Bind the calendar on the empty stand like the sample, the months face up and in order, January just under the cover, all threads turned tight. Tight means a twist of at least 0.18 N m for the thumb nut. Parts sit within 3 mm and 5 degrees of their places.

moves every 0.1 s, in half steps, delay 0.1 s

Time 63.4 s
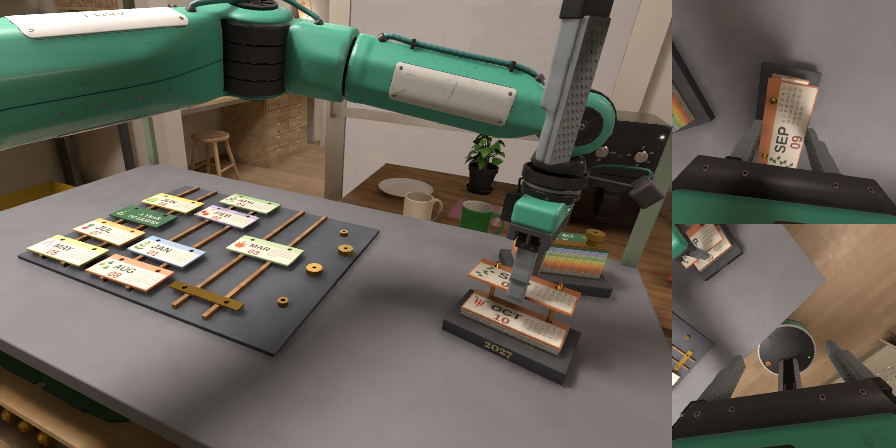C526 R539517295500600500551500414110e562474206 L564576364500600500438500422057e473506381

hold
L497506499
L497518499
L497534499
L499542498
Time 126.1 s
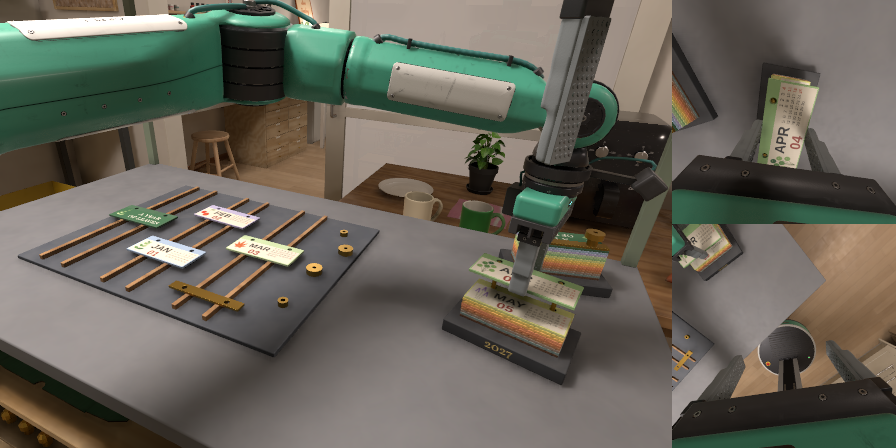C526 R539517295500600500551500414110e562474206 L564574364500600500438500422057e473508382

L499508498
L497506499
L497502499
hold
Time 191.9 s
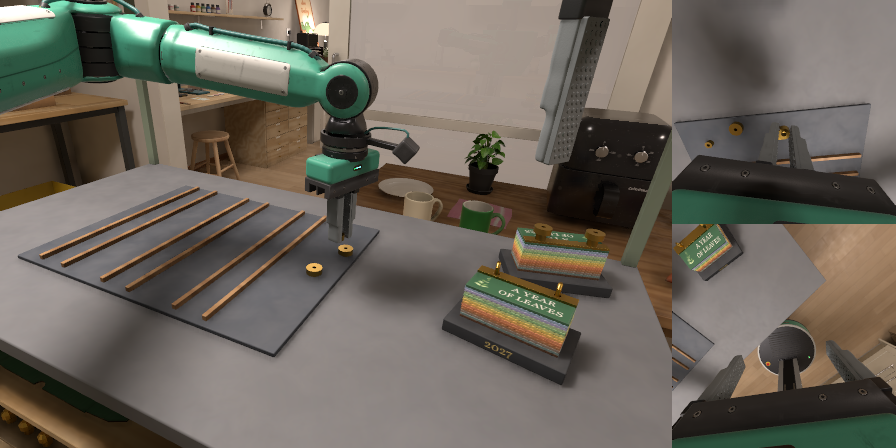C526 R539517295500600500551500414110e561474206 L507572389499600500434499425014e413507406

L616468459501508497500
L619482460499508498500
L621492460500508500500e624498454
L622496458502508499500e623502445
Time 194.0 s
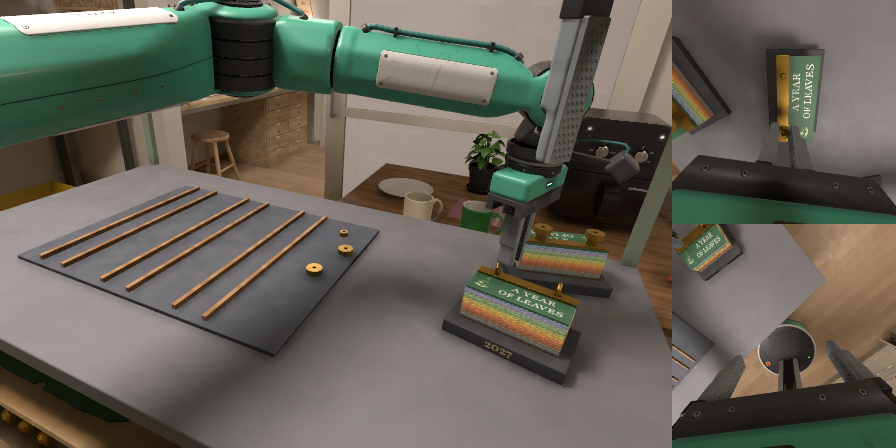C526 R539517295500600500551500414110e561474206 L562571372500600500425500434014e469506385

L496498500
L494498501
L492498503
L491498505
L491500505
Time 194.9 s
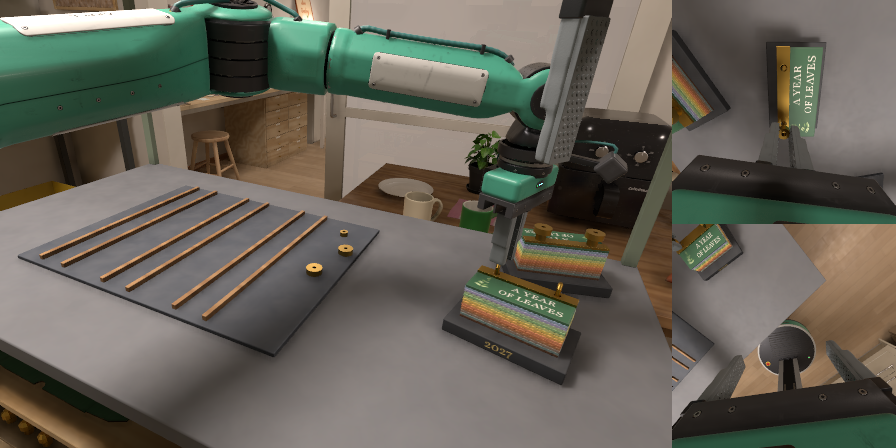C526 R539517295500600500551500414110e561474206 L560572374500600500425500434014e467506386

L499508498
L499508498
L499508498
L497508499
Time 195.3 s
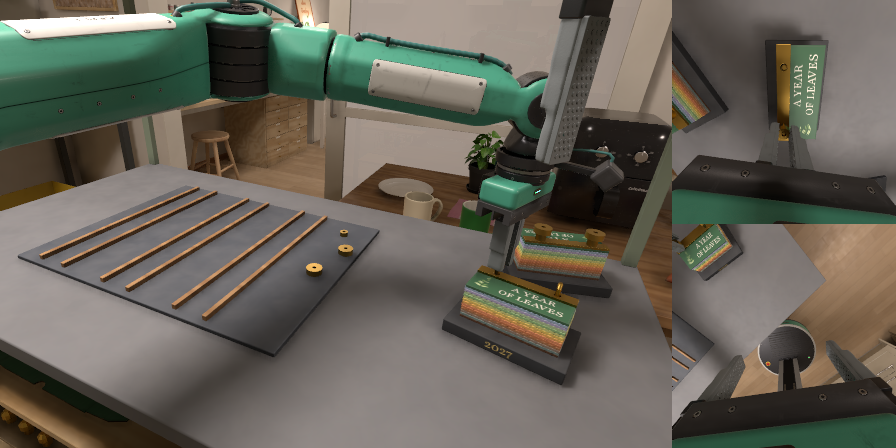C526 R539517295500600500551500414110e561474206 L560574374500600500425500434014e467508386

L497508499e509502495
L499508498
L499506498
hold
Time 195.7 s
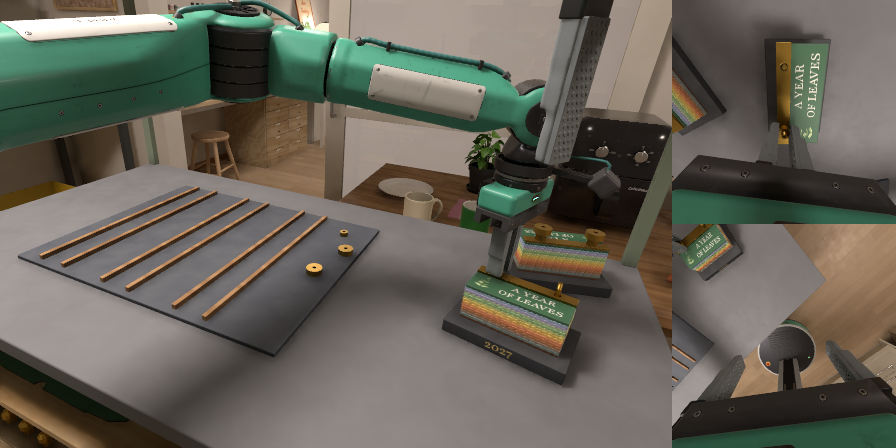C526 R539517295500600500551500414110e561474206 L560576374500600500425500434014e467508386

hold
L496498498500500500516
hold
hold
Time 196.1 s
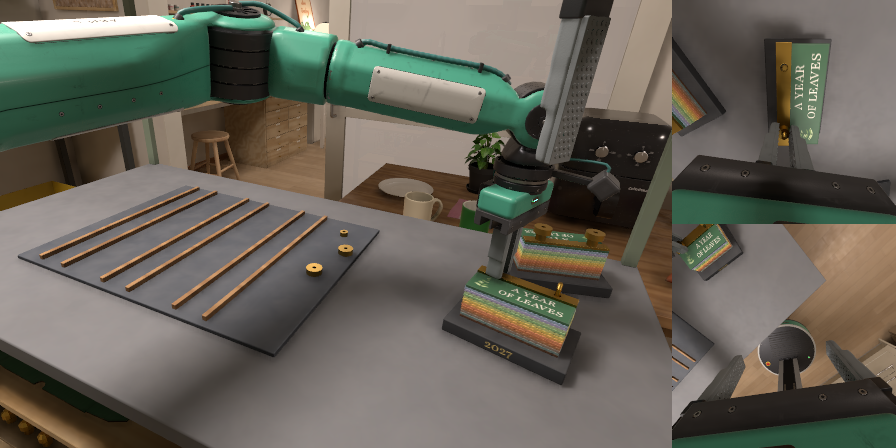C526 R539517295500600500551500414110e561474206 L560577374500600500425500434015e467508386

hold
L499496498
L497486499
L495472503
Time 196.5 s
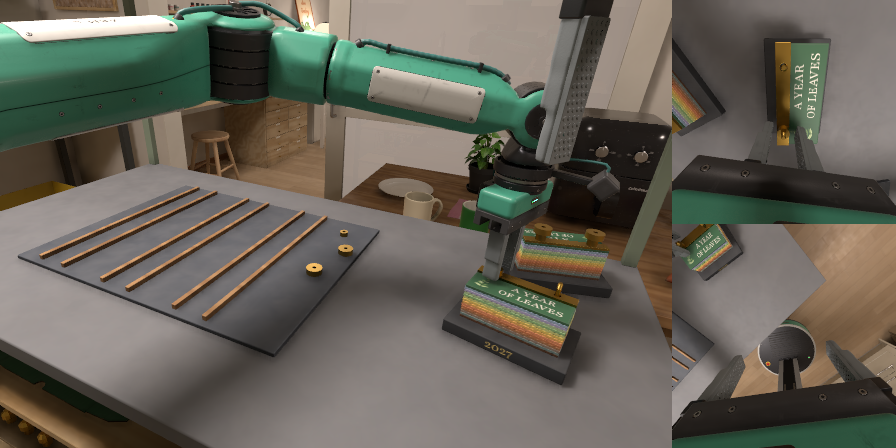C526 R539517295500600500551500414110e561474206 L560576374500600500425500434030e467508386

L484456517
L472448531
L452462556500496500500e456482527
L434482576500492500500e440488537
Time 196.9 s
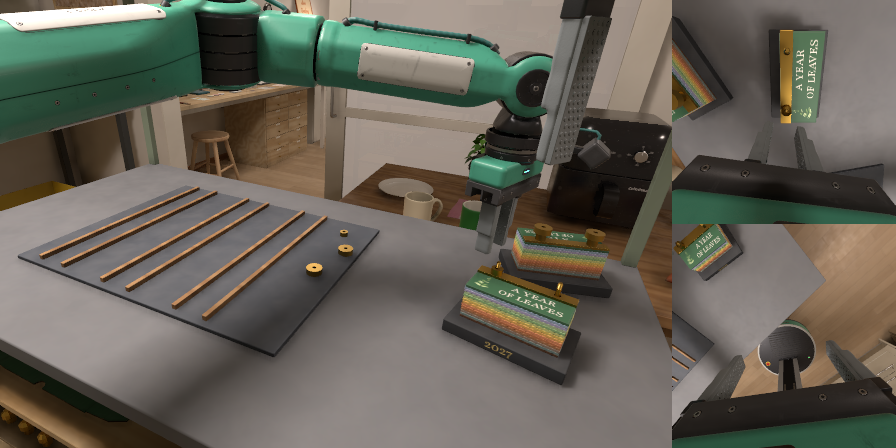C526 R539517295500600500551500414110e561474206 L555568379500600500425500434030e463505388

L425494588500492500500
L423500592500492500500
L423506592500492500500
L425512591501492502500e439508526
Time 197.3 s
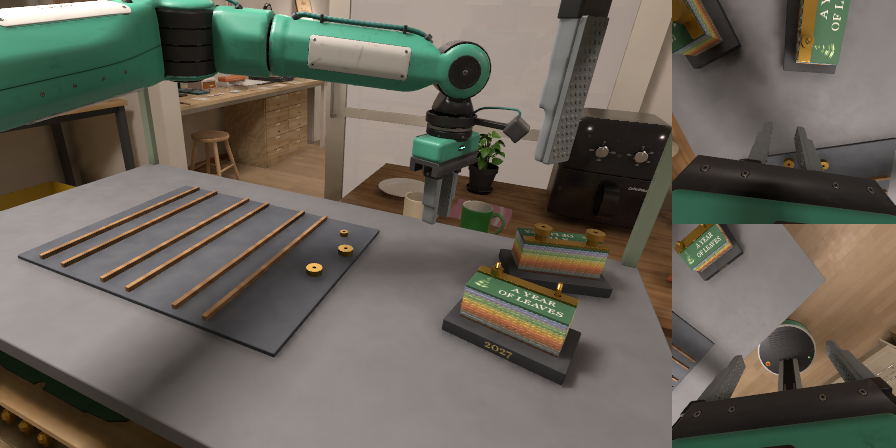C526 R539517295500600500551500414110e561474206 L539567399501600500430500429030e447504397

L425524588501492502500e438510522
L427532587500492500500e442518520
L428542585500494500500e449526517
L432548580500494500500e459528514
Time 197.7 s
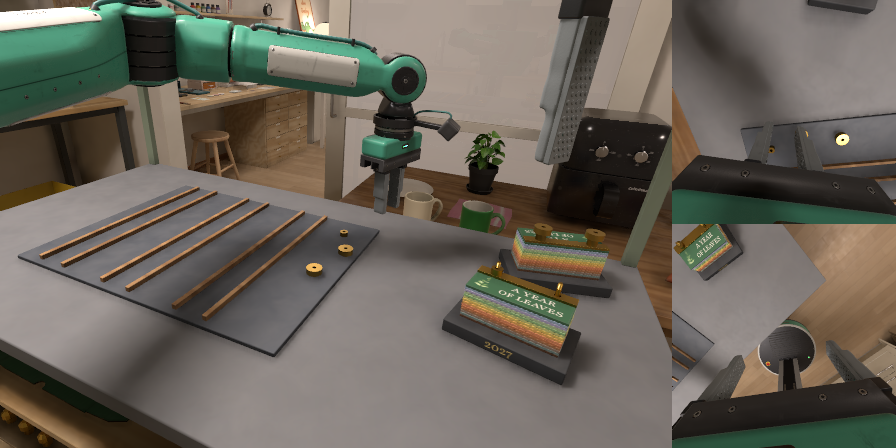C526 R539517295500600500551500414110e561474206 L523573419500600500434500425030e432507403

L442550569500494500500e468522508
L453544557501494502500
L467530537
L480516522
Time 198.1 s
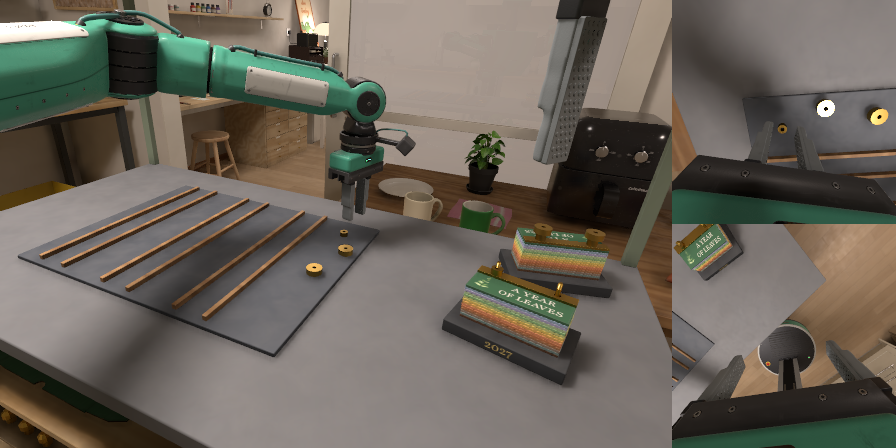C526 R539517295500600500551500414110e561474206 L511583433500600499437499422030e423511405

L489506509502500499500
hold
hold
hold
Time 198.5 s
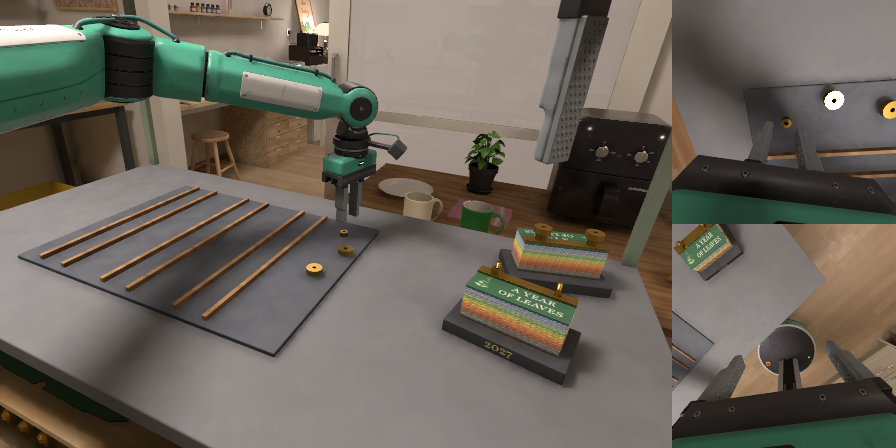C526 R539517295500600500551500414110e561474206 L508586436500600500437500422030e421513406

hold
hold
L501496494
hold
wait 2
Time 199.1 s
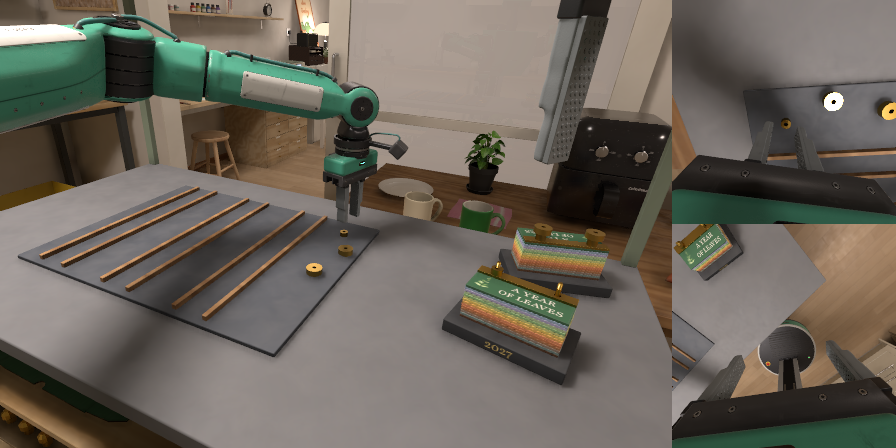C526 R539517295500600500551500414110e561474206 L509586436500600500437500422030e421513406

L496506498
L493520497
L493532497
L493538497
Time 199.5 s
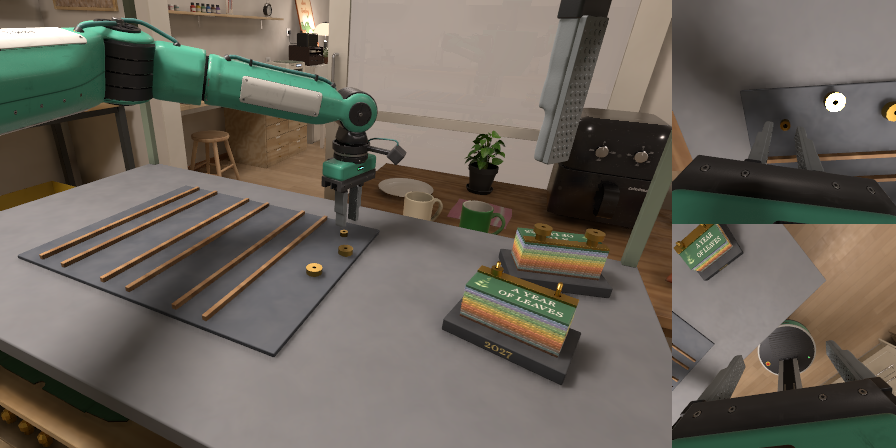C526 R539517295500600500551500414110e561474206 L508589436500600500437500422030e421514406

L495530496
L496516498
hold
hold
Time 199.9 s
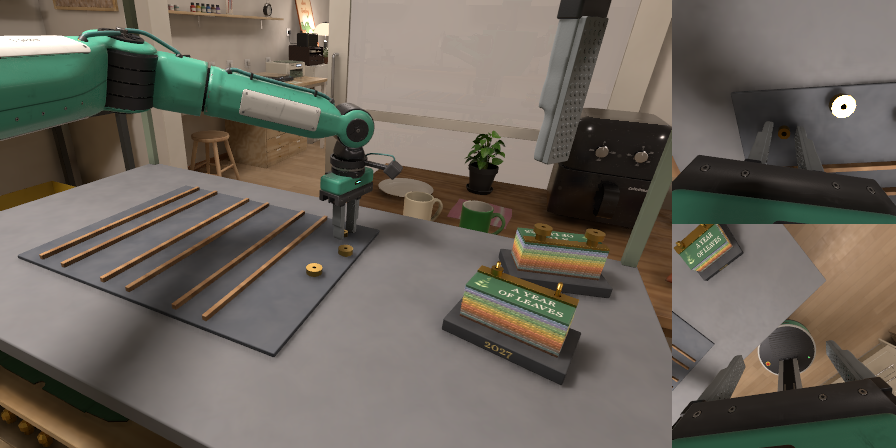C526 R539517295500600500551500414110e561474206 L507595436500600500437500422030e421517406

L501496497500500500477
hold
hold
hold
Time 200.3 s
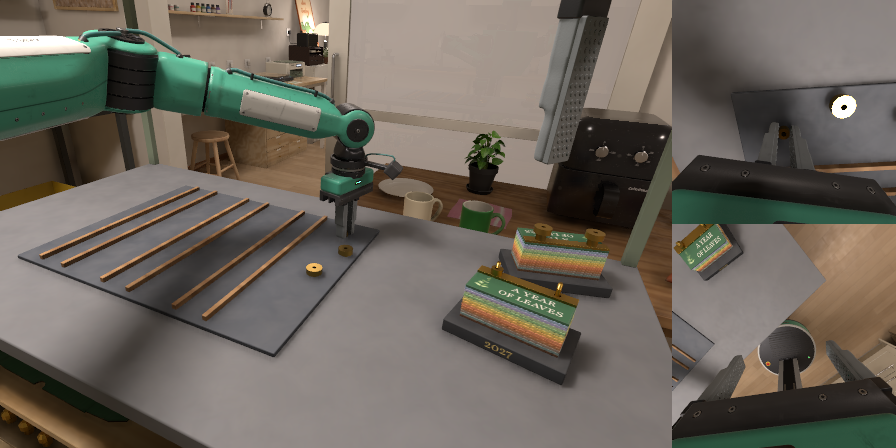C526 R539517295500600500551500414110e561474206 L507595436500600500437500422015e421517406

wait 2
L498484497
L500468496
L509448485500498500500
L524432471e518470496
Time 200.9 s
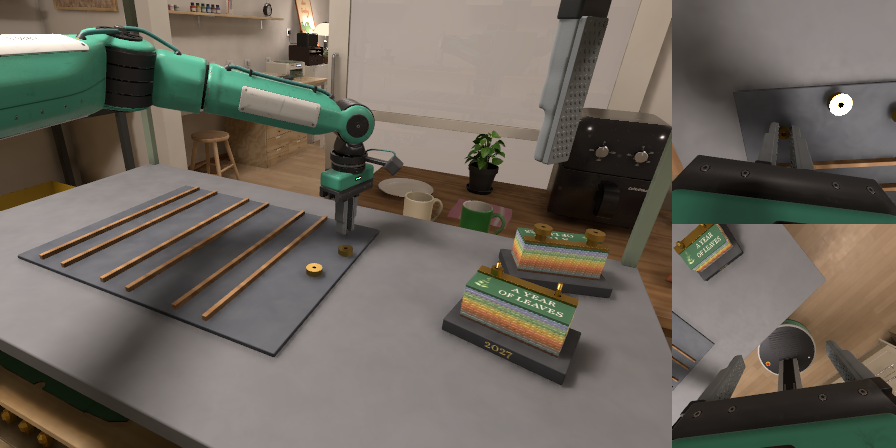C526 R539517295500600500551500414110e561474206 L507592436500600500437500422015e421516406

L544426449500496500500e538466493
L558430431500494500500e548472489
L568438420500494500500e557478486
L572444418500494500500e568476481
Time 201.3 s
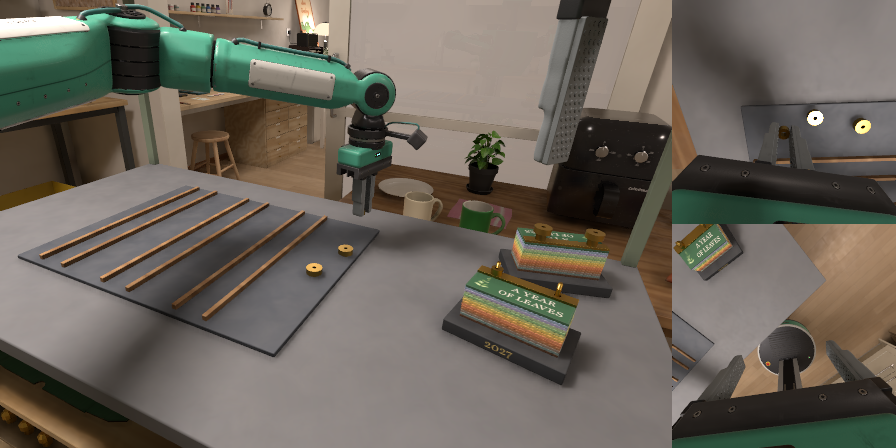C526 R539517295500600500551500414110e561474205 L515579428500600500439500420015e426509405

L577454415500492500500e572482476
L577466412500492500500e579486472
L580478408500492500500e585488466
L581488407500490500500e586494461
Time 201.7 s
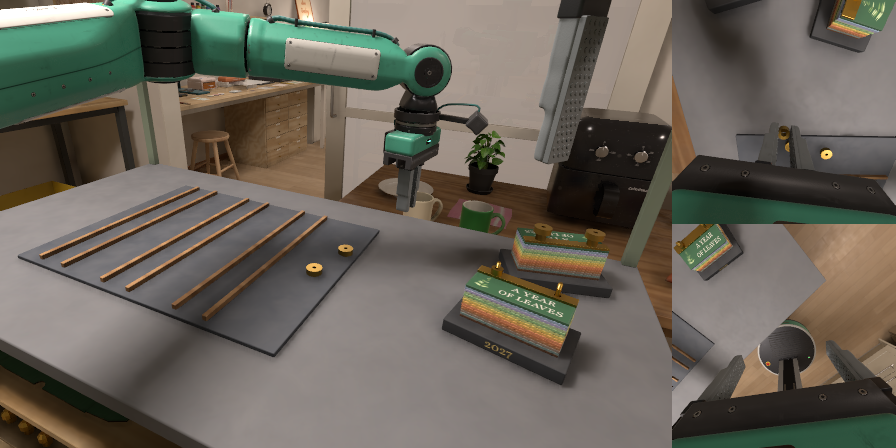C526 R539517295500600500551500414110e561474206 L534568408500600500444500417015e440504400

L581494407500490500500e588500455
L580496408500492500500e589504450
L580498408500492500500e589506443
L580498408501492497500e589506438
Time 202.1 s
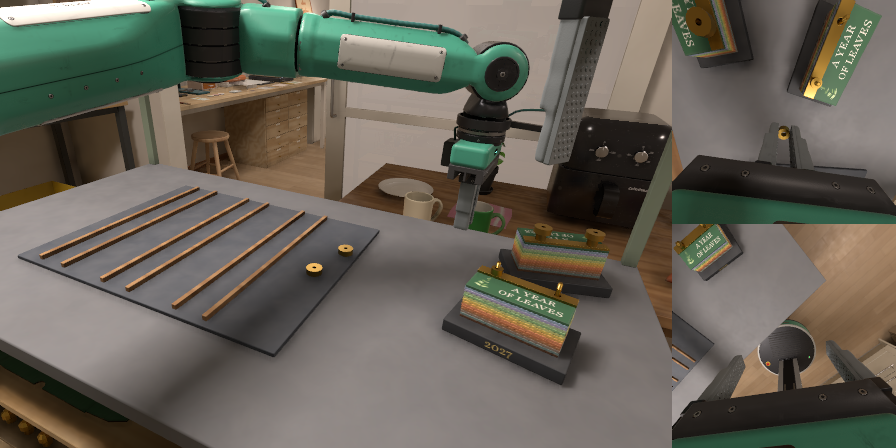C526 R539517295500600500551500414110e561474206 L550566390499600500450499414015e459503391

L580498408501492497500e586504430
L576500413500492500500
L564504428500494500500
L548508444501494497500
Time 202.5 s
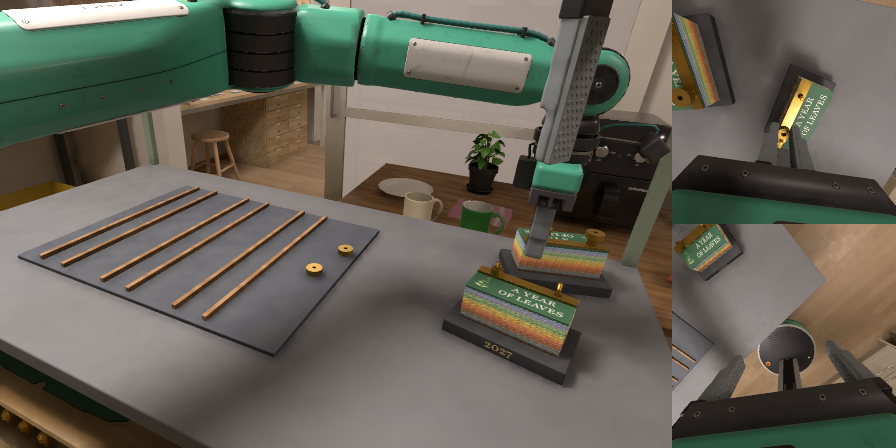C526 R539517295500600500551500414110e561474206 L570566368499600500456499410015e477504377

L527514467
L509520488500500500500
L499512498
L497502499
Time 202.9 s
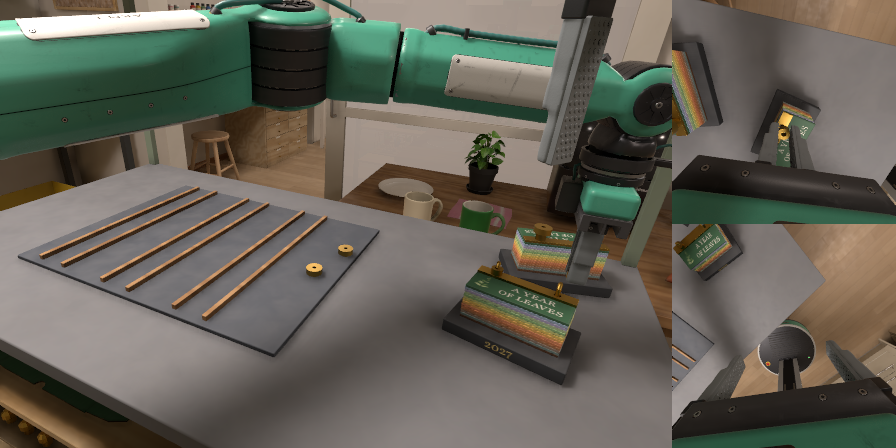C526 R539517295500600500551500414110e561474206 L578570360500600500458500409015e485507369

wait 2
L497498499
hold
L494500501
hold
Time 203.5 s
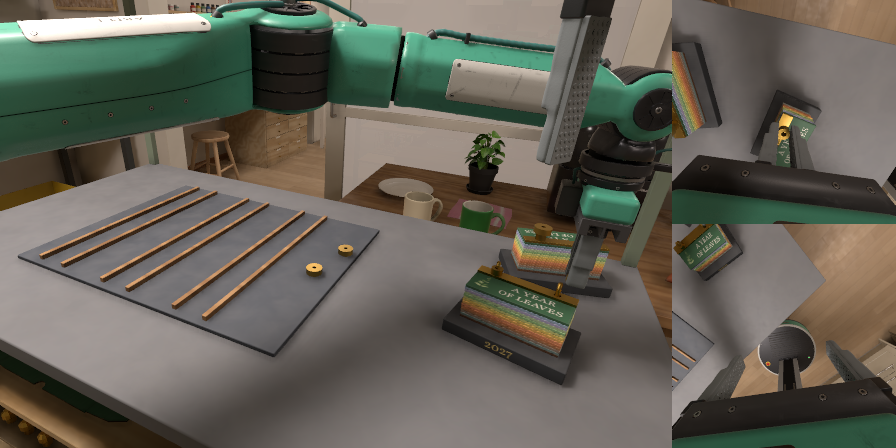C526 R539517295500600500551500414110e561474206 L578570360500600500458500409015e485508369

hold
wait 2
L496498500
L492498503
L489498505
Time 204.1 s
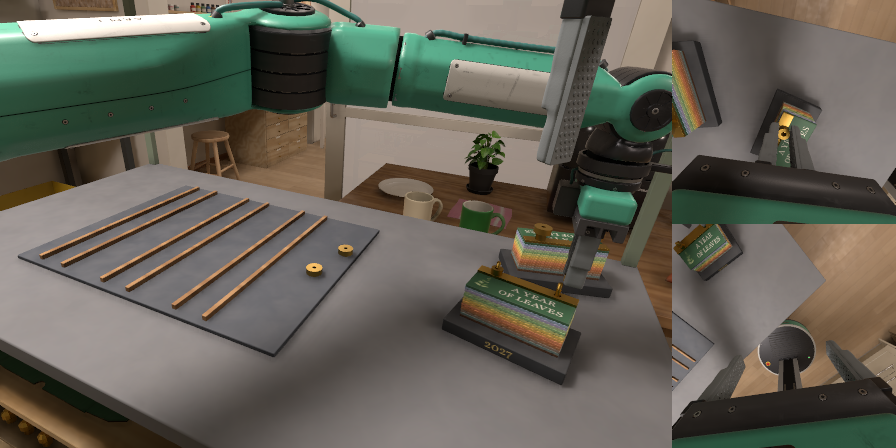C526 R539517295500600500551500414110e561474206 L578571361500600500458500409015e484508370

L488498503
L489500502
L494504501
L497508499
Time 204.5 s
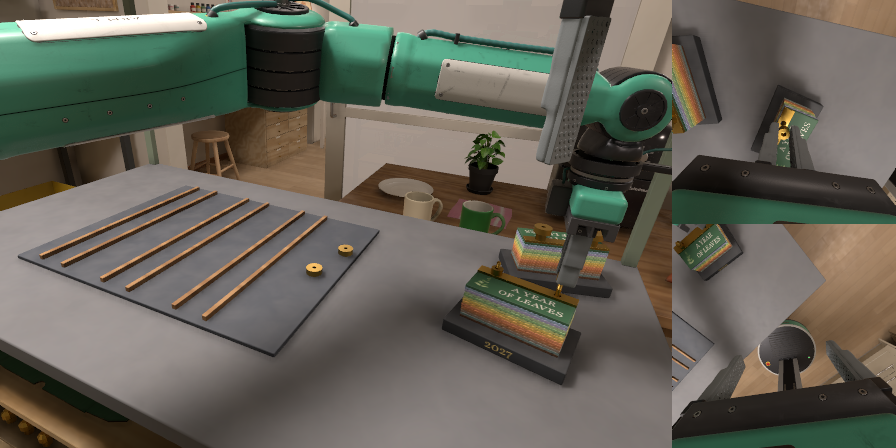C526 R539517295500600500551500414110e561474206 L576571362500600500458500409015e483507372

L497508499
L496508498
L497508499
L497508499e503502493
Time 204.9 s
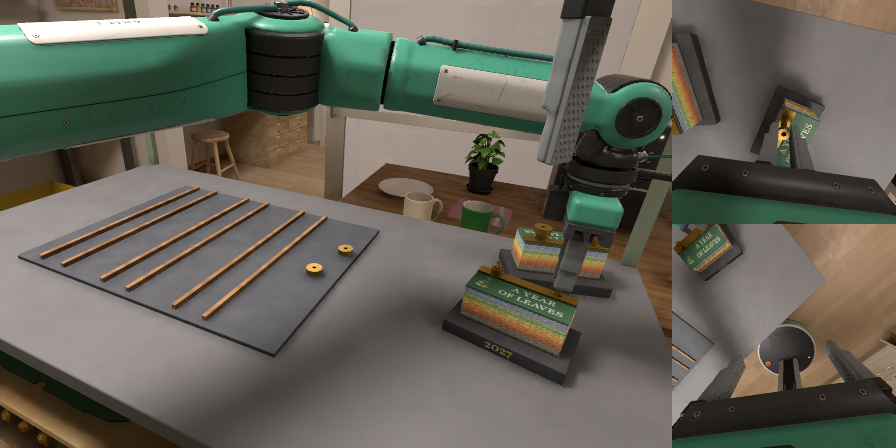C526 R539517295500600500551500414110e561474206 L575573362499600500458500409015e483509372

L499508498
L499508498
L497498499
hold
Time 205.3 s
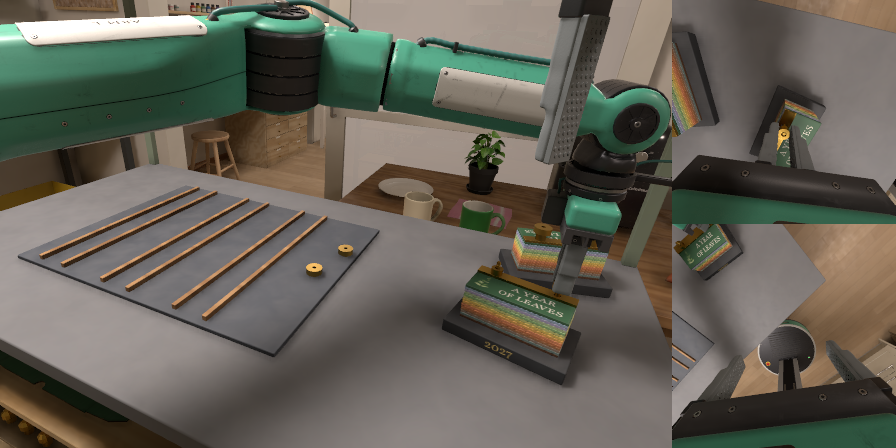C526 R539517295500600500551500414110e561474206 L576574362500600500458500409015e483508371

hold
hold
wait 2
L499498498
hold
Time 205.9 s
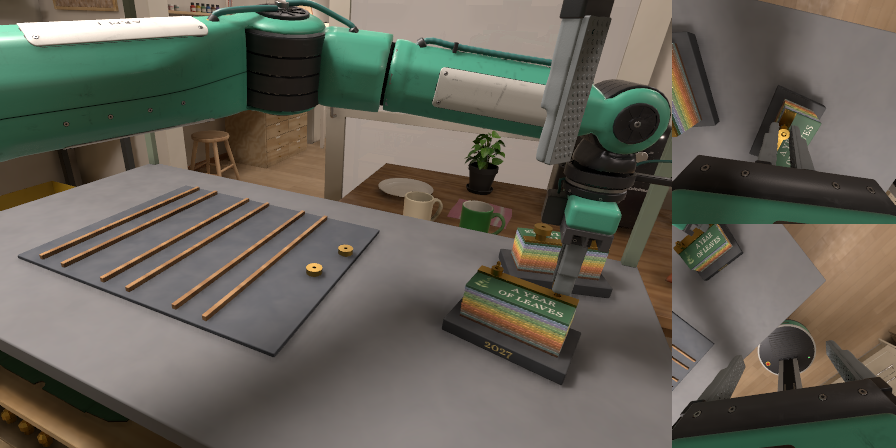C526 R539517295500600500551500414110e561474206 L576574362500600500458500409015e483508372

L498498497
L496502498
L497506499
L497508499
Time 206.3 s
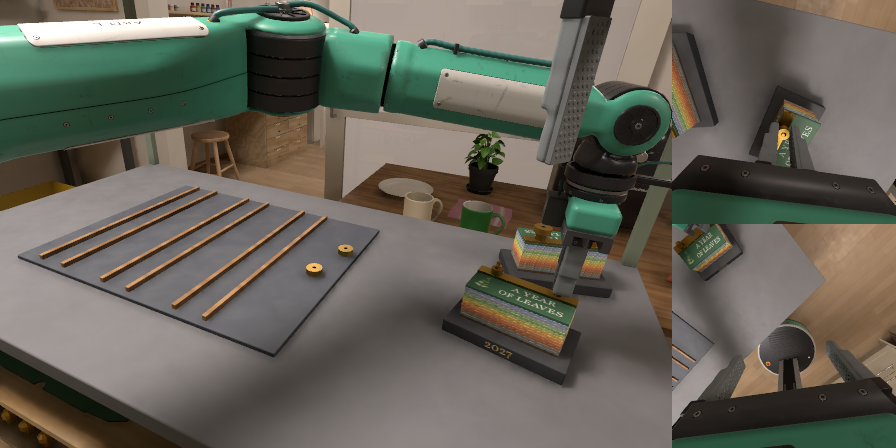C526 R539517295500600500551500414110e561474206 L576575362500600500458500409015e483509371

L497508499
L497506499
hold
hold
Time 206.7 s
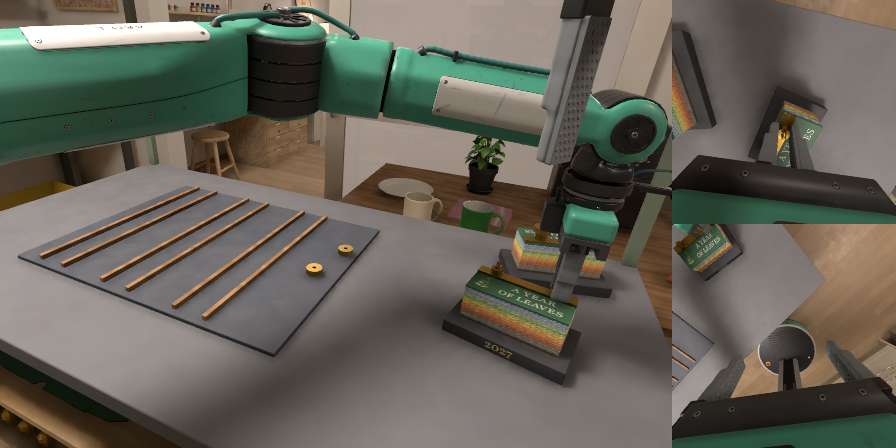C526 R539517295500600500551500414110e561474206 L576577362499600500458500409015e483510372

L499498498500500500515
hold
hold
hold
L496494500
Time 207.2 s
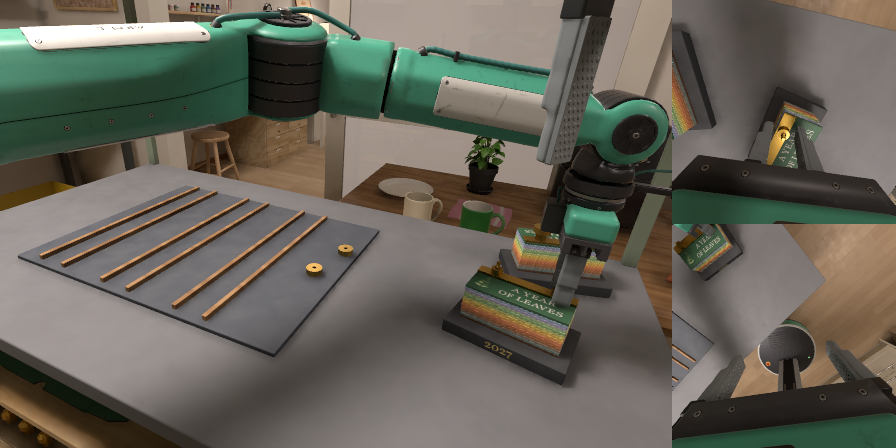C526 R539517295500600500551500414110e561474206 L576577362499600500458500409030e483510371

L496480500
L488464503499500498511
L469452510
L442452524500504500500e452466544
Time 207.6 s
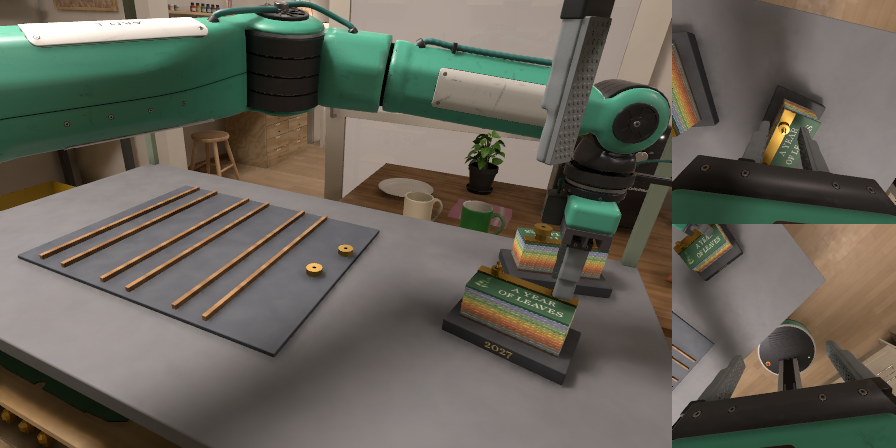C526 R539517295500600500551500414110e561474206 L575573362500600500458500409041e482508373

L414466539500508500500
L392486550500510500500
L381498555500510500500
L379500556500512500500e391494567
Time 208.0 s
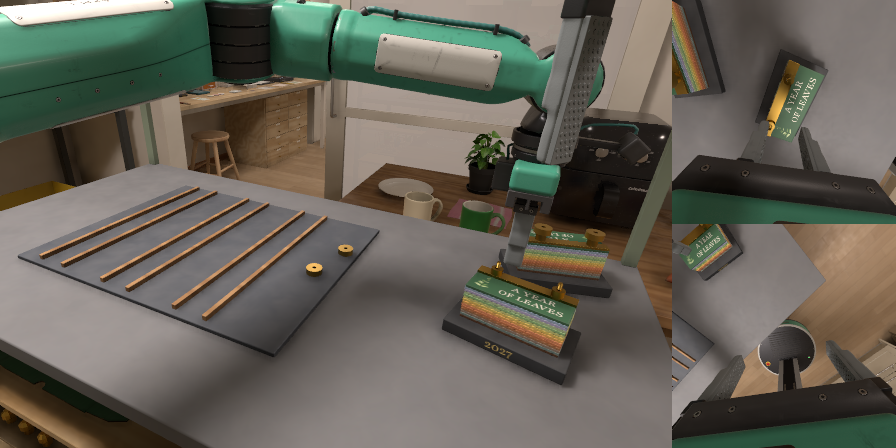C526 R539517295500600500551500414110e561474206 L558566369500600500454500411041e465502387

L378504554501512502500
L379510551499512503500
L382520552499510503500
L383532554500510500500e387518534
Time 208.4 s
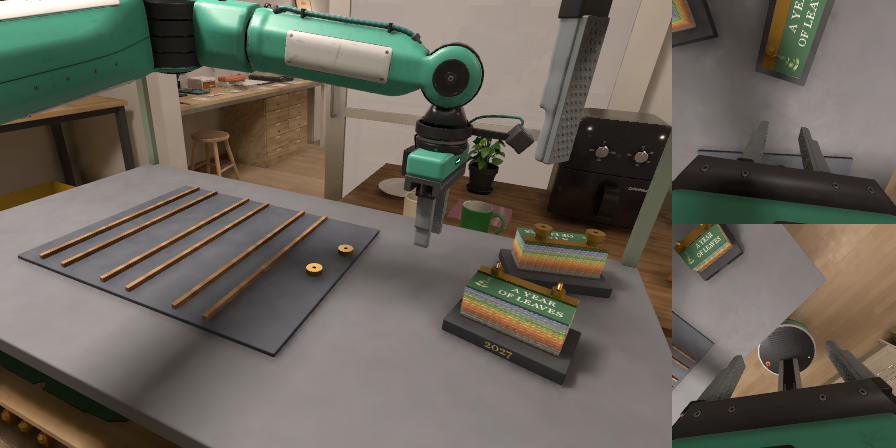C526 R539517295500600500551500414110e561474206 L535567380501600501447501415041e440502400

L386542552500510500500e395518525
L395546546499508503500
L407550539499506503500
L424546533500506500500
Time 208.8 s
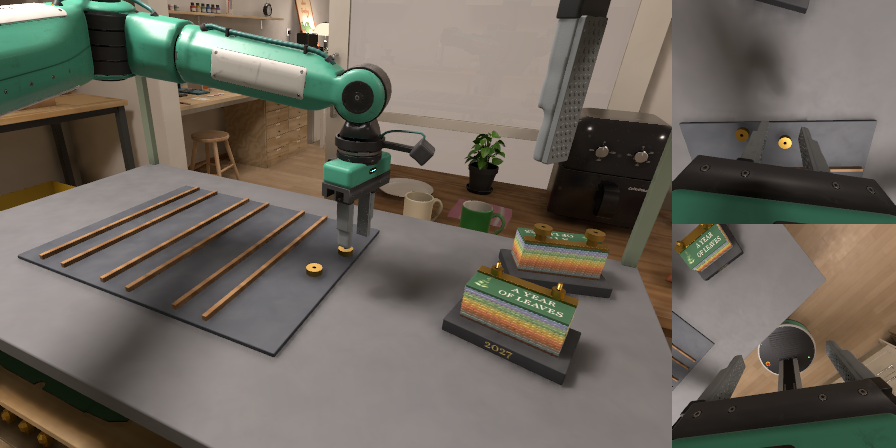C526 R539517295500600500551500414110e561474206 L507576393500600500440500420041e415506406

L448532523
L470518512501502502500
hold
L496500498
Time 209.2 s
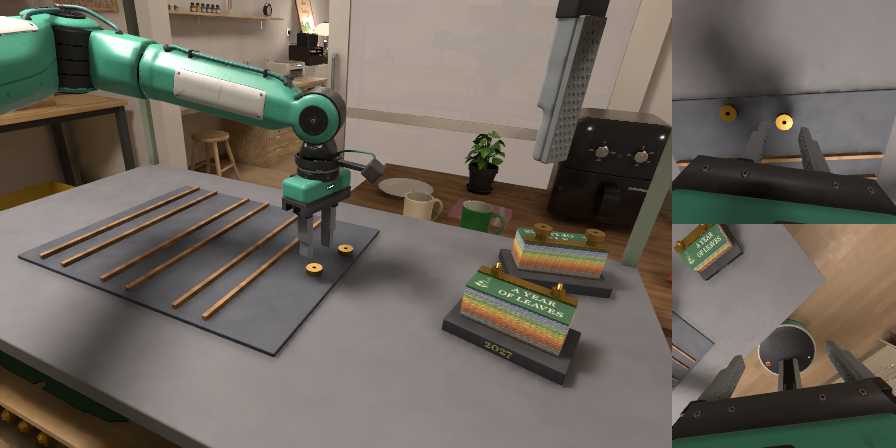C526 R539517295500600500551500414110e561474206 L494584398500600500438500422041e403511406

hold
hold
hold
L501496497
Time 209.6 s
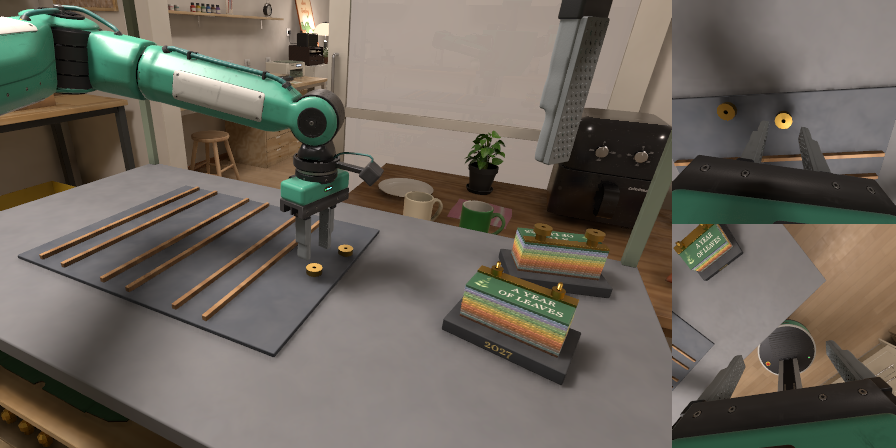C526 R539517295500600500551500414110e561474206 L494584398500600500438500422041e402511406

L502496496
hold
hold
hold
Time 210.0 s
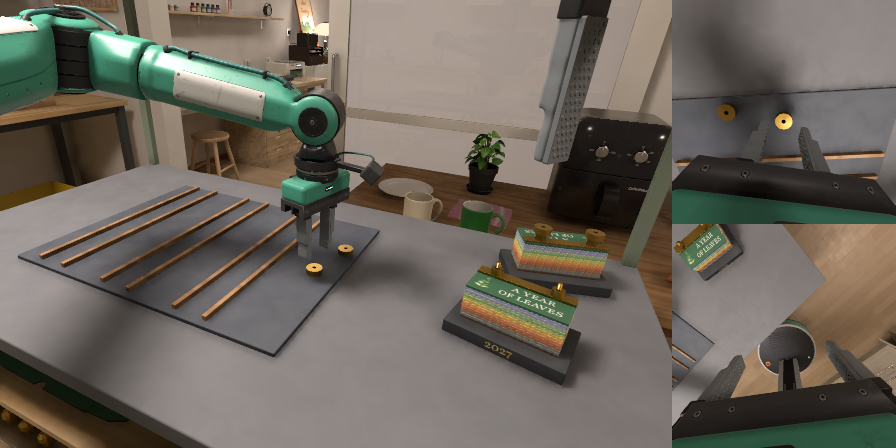C526 R539517295500600500551500414110e561474206 L494584398500600500438500422041e403511406

L498504497500504500500
L498510497500508500500
L499520498500514500500
L500528500500518500500
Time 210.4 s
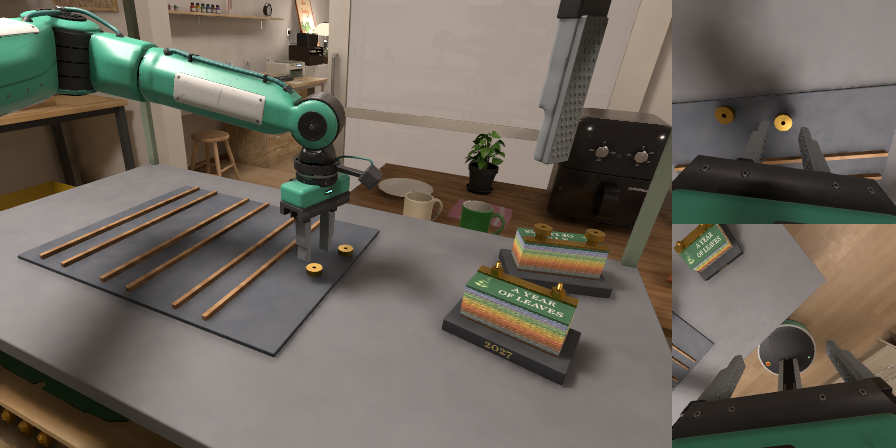C526 R539517295500600500551500414110e561474206 L494586398500600500434500425041e403511406

L499530498500514500500
L499528498502508499500
L499520498502504499500
L498512497e507500500
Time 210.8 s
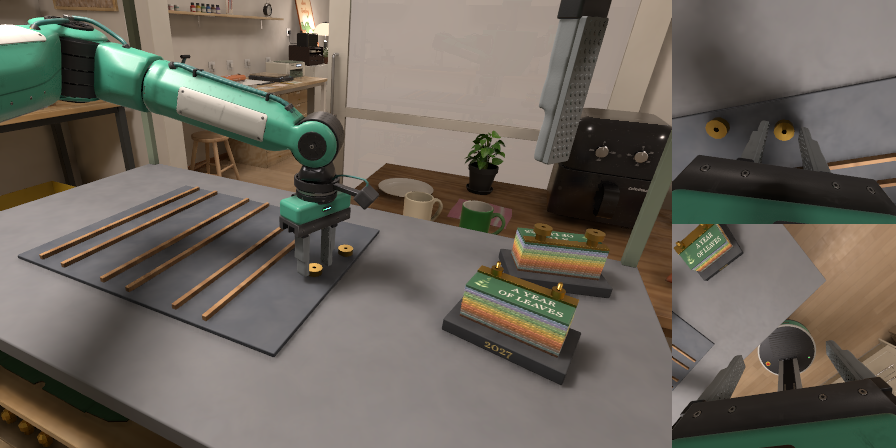C526 R539517295500600500551500414110e561474206 L494593398500600500428500431041e404514407

Le507496500
hold
L501498497
L501498497500500500474
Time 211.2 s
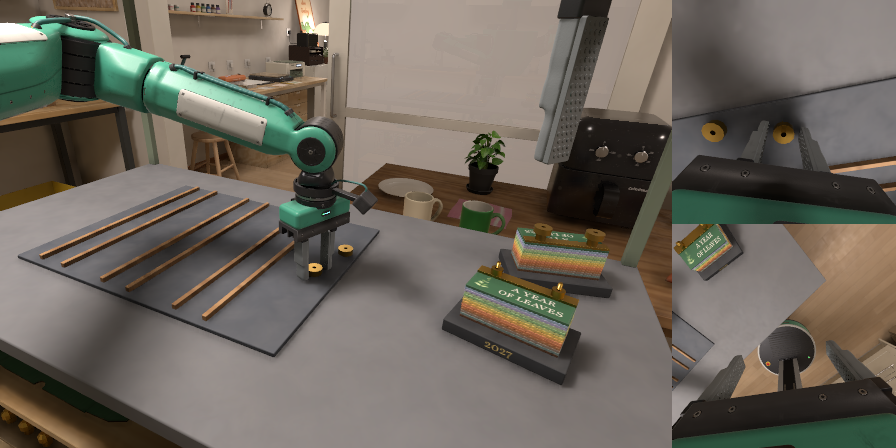C526 R539517295500600500551500414110e561473206 L494594398500600500427500431041e404513407

hold
hold
hold
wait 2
L499484498
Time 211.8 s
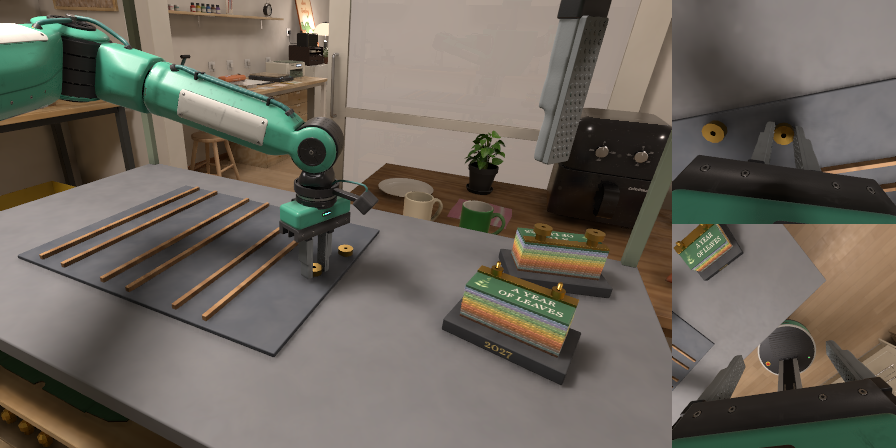C526 R539517295500600500551500414110e561473206 L494594398500600500427500431026e404513407

L501468497
L509454495500498500500
L516448492500494500500
L518458491500476500500
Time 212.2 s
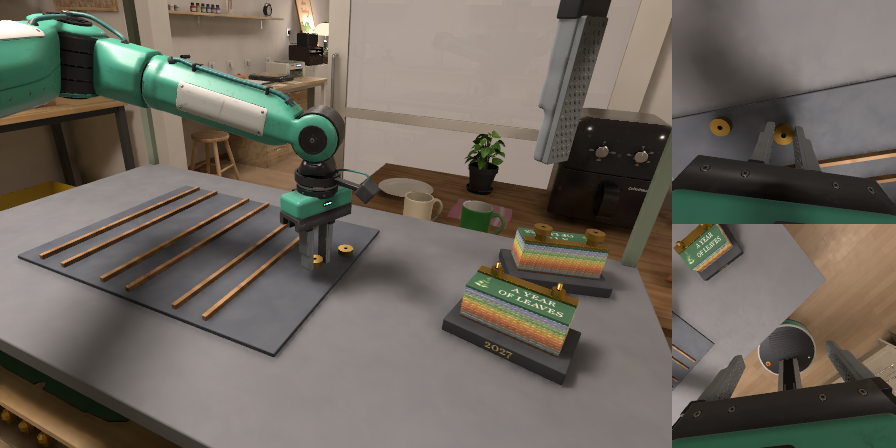C526 R539517295500600500551500414110e561473206 L494590398500600500428500431026e404512407

L518472491500456500500e521488499
L529472487500440500500e534484498
L542466481500426500500e547482497
L552460477500420500500e558484495
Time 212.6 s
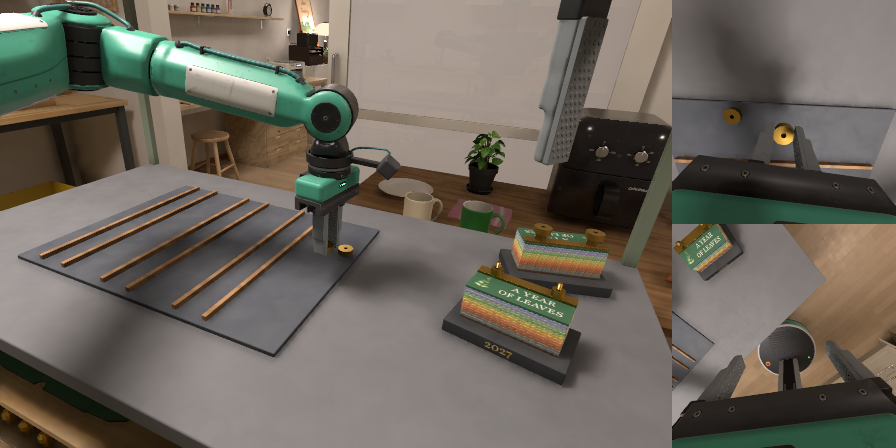C526 R539517295500600500551500414110e561474206 L500581396500600500452500412026e408509406

L553460479500418500500e557482493
L551466480500418500500e556482491
L547470481500418500500e555482490
L542474481502422499500
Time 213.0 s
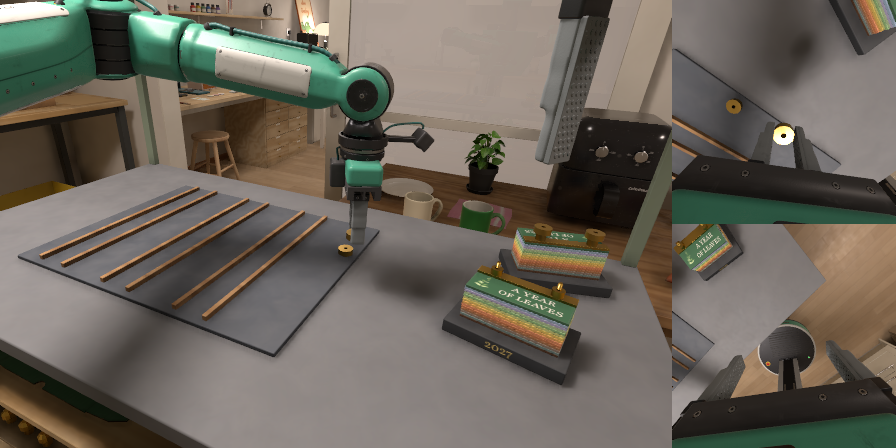C526 R539517295500600500551500414110e561474206 L512574392500600499512500401026e420505405

L539478483502426499500
L537482484500434500500
L539484483500440500500
L547484481500436500500e553488484
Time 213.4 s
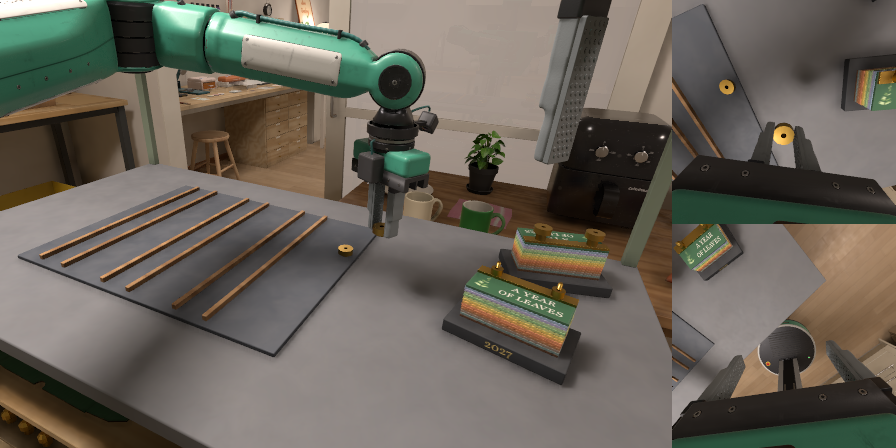C526 R539517295500600500551500414110e561474206 L521569389500600500563500422026e429502403

L555484478500426500500e562484478
L558486476502420499500e561488477
L556490477502418499500e560492475
L555494478500418500500e559494473
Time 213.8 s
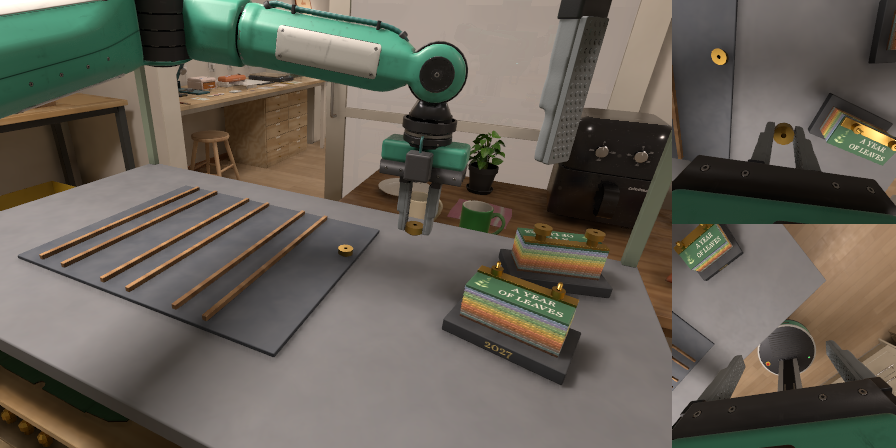C526 R539517295500600500551500414110e561474206 L533566385500600500594500467026e441499399

L553496479500418500500e556496473
L550498478502418499500e558498471
L550498478502418499500e554496469
L548498479499420498500
